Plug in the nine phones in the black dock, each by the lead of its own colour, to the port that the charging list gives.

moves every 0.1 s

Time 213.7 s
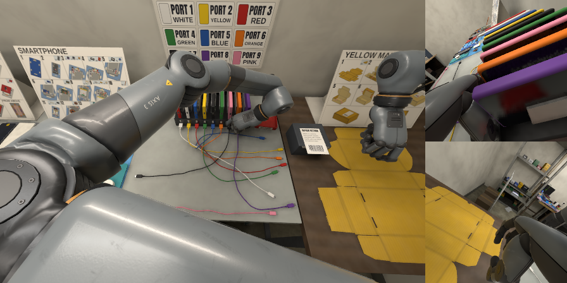C557 R616603309508600499489500401013t517526608i526567609m506544575r487540567e615518258 L528641357496598519598501519009t515471607i525436609m506455563r486457557e485554324 E518558

L499502484506507502500i500498501
L500502482507508503500
L500502485507507502500
L500501491504504501500t501500500i500501500m500501505r500501504
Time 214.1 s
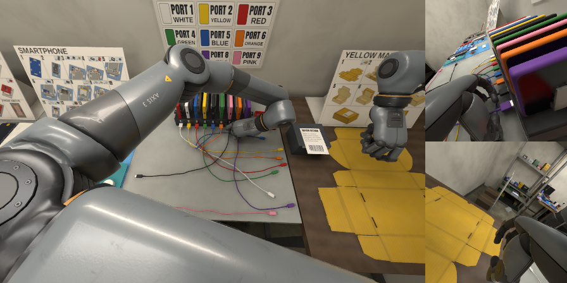C557 R616603309508600499489500401013t517526608i526567609m506544575r487540567e615518258 L528642351495596529600502509010t515471607i526434610m506455563r486457557e485551325 E518558

Lt502500501m500500506r500501505
Lm500500506r500501505
Lm500500506r500501505
L500500500t501500500m500501505r500501505
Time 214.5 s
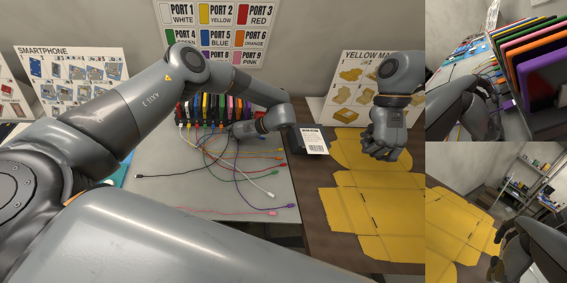C557 R616603309508600499489500401013t517526608i526567609m506544575r487540567e615518258 L528642350495595530600503508010t516471608i526435609m506455570r487459563e485551325 E518558

L500501501m500501504
L501502502500499500500t501498500i500504500
Lt500496500i499506500r500500501
Lt500496500m500500501
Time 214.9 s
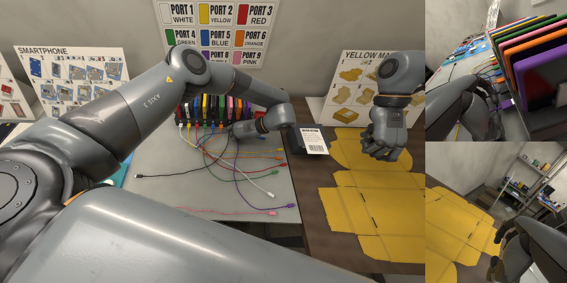C557 R616603309508600499489500401013t517526608i526567609m506544575r487540567e615518258 L528642351495595529600503509006t517470608i525439610m506456574r487460566e485552324 E518558

Li499506499
Li499506499
Lt500498500i499505500
Lt500497500i500505500
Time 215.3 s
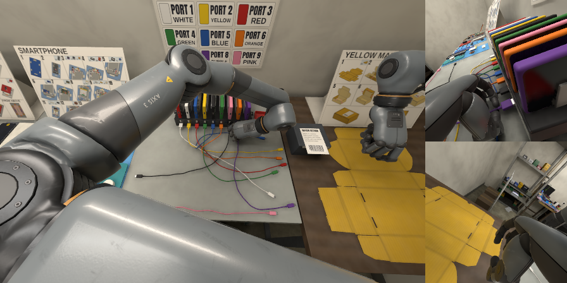C557 R616603309508600499489500401013t517526608i526567609m506544575r487540567e615518258 L528642351495595529600503509000t517467608i525446609m506456575r487460567e485552324 E518558

Lt500496500i500505500
Lt500496500i500505499
Lt500495500i500505499
Lt500495499
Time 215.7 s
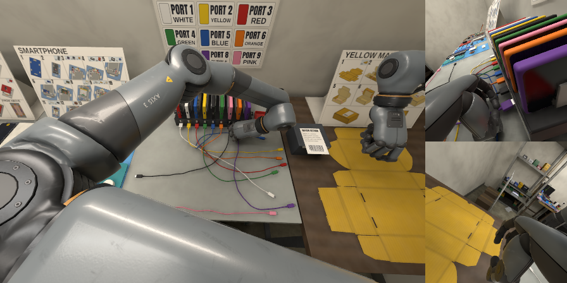C557 R616603309508600499489500401013t517526608i526567609m506544575r487540567e615518258 L528642351495595530600503509000t517464609i524450610m506456575r487460567e485552324 E518558

Lt500499499i500501499
Lt501495497i500505496m500500499r500500499
Lt501492496i499507495m500500497r500500497
Lt501490495i499509494
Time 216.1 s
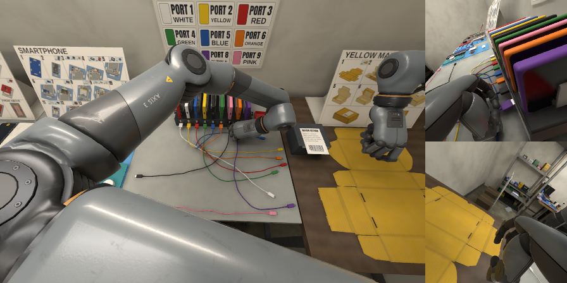C557 R616603309508600499489500401013t517526608i526567609m506544575r487540567e615518258 L528642351495595530600503509000t517463608i524450609m506456574r487460565e485552324 E518558

L500500502m500500497r500500497
L500500504m500500497r500500497
L500500506m500500497r500500497
L500500507m500500497r500500497
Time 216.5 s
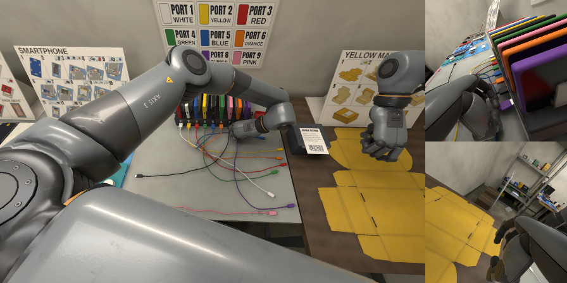C557 R616603309508600499489500401013t517526608i526567609m506544575r487540567e615518259 L528642352495596529600503509000t517463608i524450609m506456570r487459561e486552325 E518558

L500500509m500500497r500500497
L500500511m500500497
L500500513m500500497r500499498
L499500513m500500497r500499498
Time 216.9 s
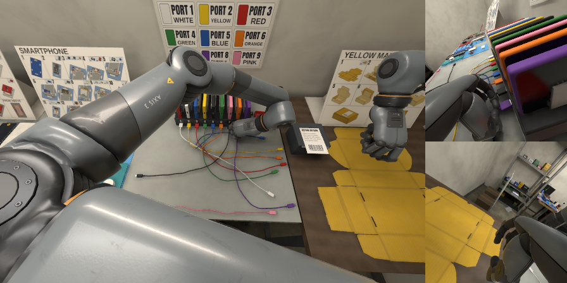C557 R616603309508600500489501401013t517526608i526567609m506544575r487540567e615518259 L528642353495596529600503509000t517462608i524450609m506456566r487459558e486552325 E518558

Lm500499498
L500501511m500499498r500499499
hold
Lr500499499
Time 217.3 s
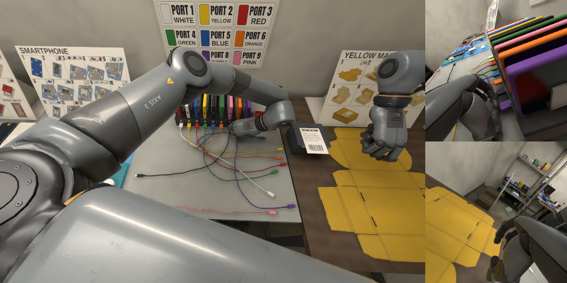C557 R616603309509600500489501401013t517526608i526567609m506544575r487540567e615518259 L528642354495596529600503509000t517462608i524450609m506455563r487458557e486552325 E518558

L500500510t502492496r500499500
L500500505t502496498i500503497m500500503r500500502
L500501501t501504499i501493499m500500506r500501505
L500501500t500509500i501487500m500501510r500503508
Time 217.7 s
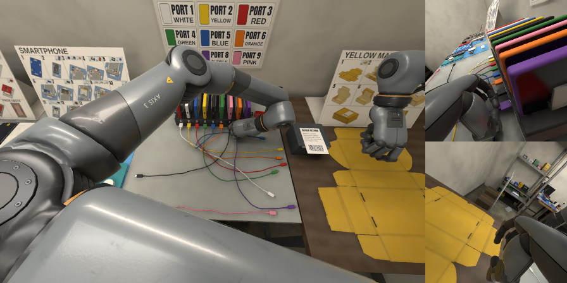C557 R616603309508600499489500401013t517526608i526567609m506544575r487540567e615518259 L528642353495595530600502509000t517462607i524448608m506455566r487458559e486552325 E518558

L500499499t500502501i500496501r500502507
L500494495t500504501i501494501m500500505r500501505
L498489489499499500500t500505500i500494500
L494483479499496500500m500500501
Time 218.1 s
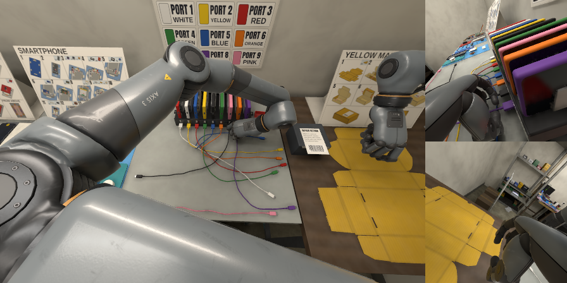C557 R616603309508600499489500401013t517526608i526567609m506544575r487540567e615518258 L528640350495595529600502509005t517469608i525438609m506456574r487460566e484550325 E518558

L488479468499492500500i500497500m500500501
L479480462500485500500
L470484460499479500500
L463490461498476500500
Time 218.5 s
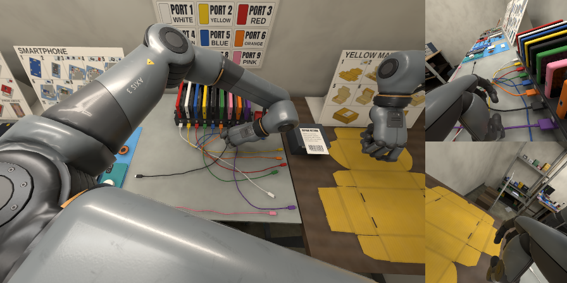C557 R616603309508600499489500401013t517526608i526567609m506544575r487540567e614518258 L519631335490596528596502529010t517472607i526435609m506456575r487460566e475544329 E518558

L458494463498475499500
L456496466498474499500
L455497467498474500500
L454498467498474500500
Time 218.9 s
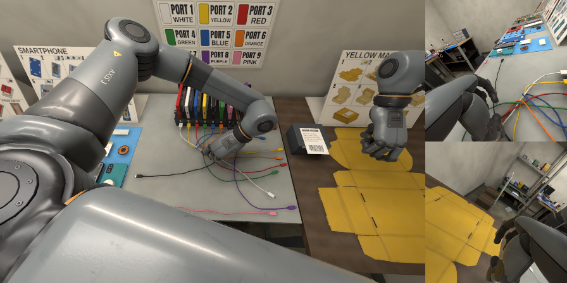C557 R616603309508600499489500401013t517526608i526567609m506544575r487540567e615518258 L501629320483596521579501562010t517472607i526435609m506456575r487460566e457544333 E518558

L454499468498475500500e449496499
L454500469498475500500
L453500469498475500500
L453500469499475499500
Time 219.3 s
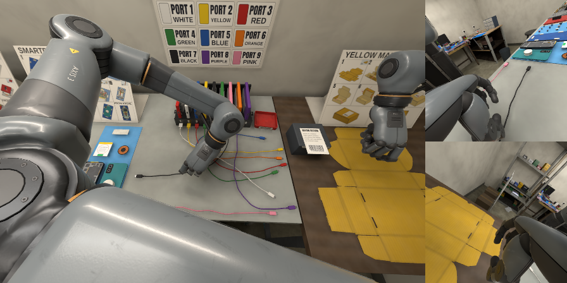C557 R616603309508600499489500401013t517526608i526567609m506544575r487540567e615518258 L481629306478597512551501586010t517472607i526435609m506456575r487460566e433542331 E518558

L452501469499474499500
L452501470498474499500
L453502470498475499500
L454503470498476499500
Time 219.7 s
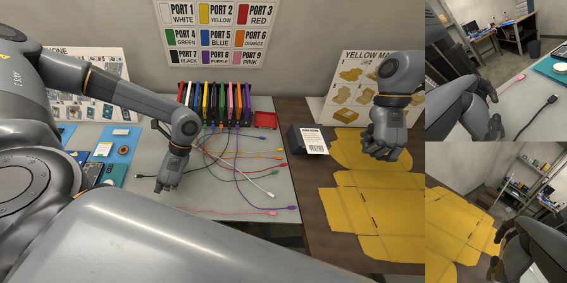C557 R616603309508600499489500401013t517526608i526567609m506544575r487540567e615518258 L463629295477597503520501598010t517472607i526435609m506456575r487460566e406538317 E518558

L454504469498476500500
L455507470499478500500
L458510472499482499500
L466514478499489499500
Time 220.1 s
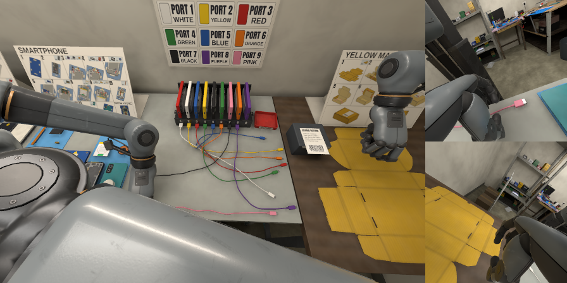C557 R616603309508600499489500401013t517526608i526567609m506544575r487540567e615518258 L441632280479598493483503599010t517472607i526435609m506456575r487460566e387532291 E518558

L476517484500495500500
L486515491
L494511497
L499506499
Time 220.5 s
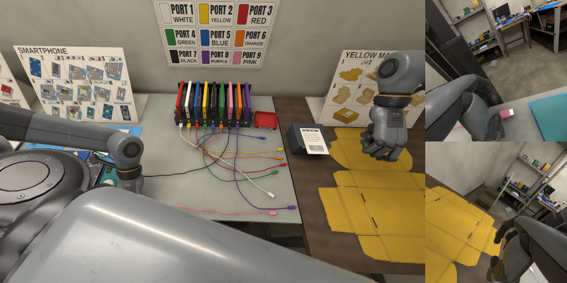C557 R616603309508600499489500401013t517526608i526567609m506544575r487540567e615518258 L434639275480598493479503598010t517472607i526435609m506456575r487460566e385531287 E518558

hold
L500500500
hold
hold
hold
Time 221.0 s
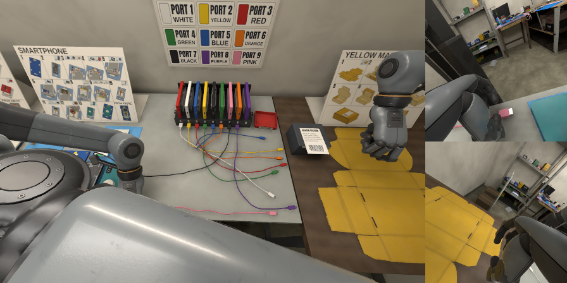C557 R616603309508600499489500401013t517526608i526567609m506544575r487540567e615518258 L434639275480598492479503598010t517472607i526435609m506456575r487460566e385532287 E518558

L499503500
L497506500499500501500
L497510500
L497512501500499500500
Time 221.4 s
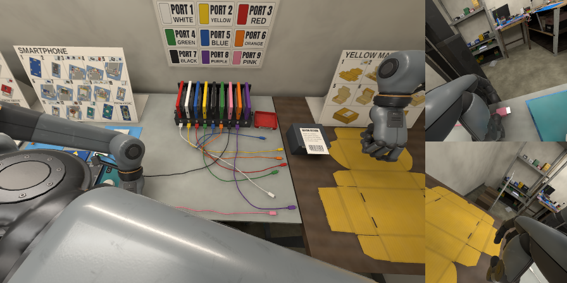C557 R616603309508600499489500401013t517526608i526567609m506544575r487540567e615518258 L433641275479597492479504598010t517472607i526435609m506456575r487460566e386533290 E518558

L498510501
L499506500
L500503499
hold
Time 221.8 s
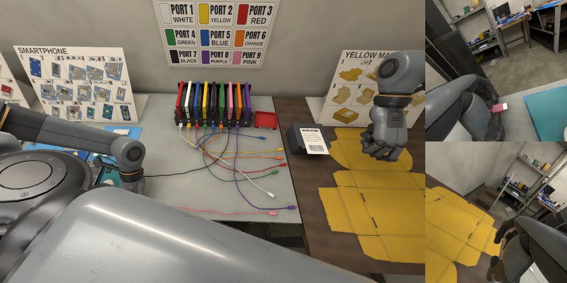C557 R616603309508600499489500401013t517526608i526567609m506544575r487540567e615518258 L432644276479598492478503598010t517472607i526435609m506456575r487460566e386534291 E518558

hold
Lt500498501i500503500
Lt500496501i500505500
hold
Li500505500
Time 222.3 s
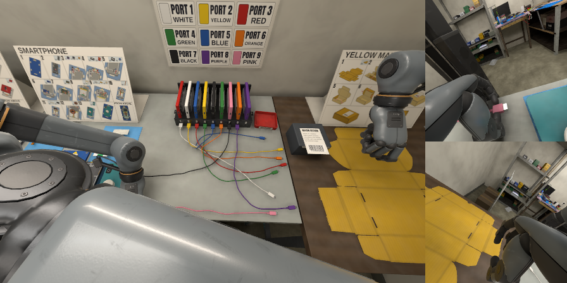C557 R616603309508600499489500401013t517526608i526567609m506544575r487540567e615518258 L432644276479598492478503598006t518470607i525439609m506456575r487460566e386534291 E518558

Lt500498500i500505500
Lt500501500i500501499
Lt500497498i500504497m500500498r500500499
Lt501492497i500507495m500500497r500500497
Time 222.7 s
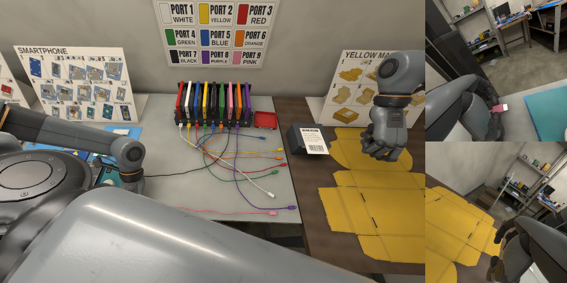C557 R616603309508600499489500401013t517526608i526567609m506544575r487540567e615518258 L432645276479598492478503598004t518470606i525442608m506456574r487460566e386534291 E518558

Lt501491497i499508496m500500497
Lt501490497i499509496m500500497r500500497
Lm500500497r500500497
Lt501489496i499510495m500500497r500500497
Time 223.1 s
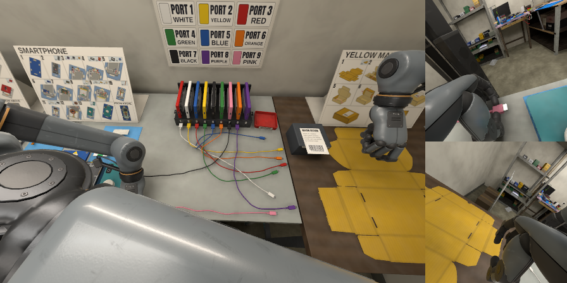C557 R616603309508600499489500401013t517526608i526567609m506544575r487540567e615518258 L432644276479598492478503598004t518469607i525442608m506456570r487460562e386534291 E518558

Lm500500497r500500497
L500500500t501487495i499511494m500500497r500500497
L501494501t503482492i499516490m500500497r500499498
L504486503500502500500m500500497r500499498
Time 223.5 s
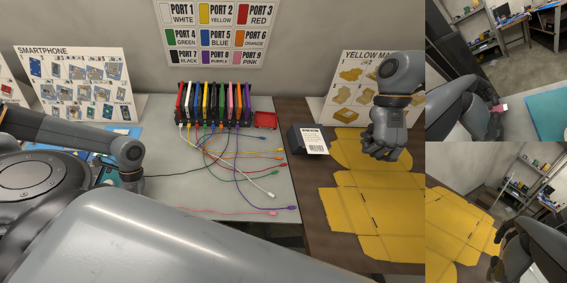C557 R616603309508600499489500401013t517526608i526567609m506544575r487540567e615518258 L433643276479597492479504598003t517469607i525442609m506456566r487459558e386534290 E518558

L513475511500507500500t502485494i499514492m500500497
L523468519500512500500t501490496i499511495m500500497r500499498
L533469528500516500500i499510495m500499498e519502533
L539474534500520500500t502488495i499512493r500499499
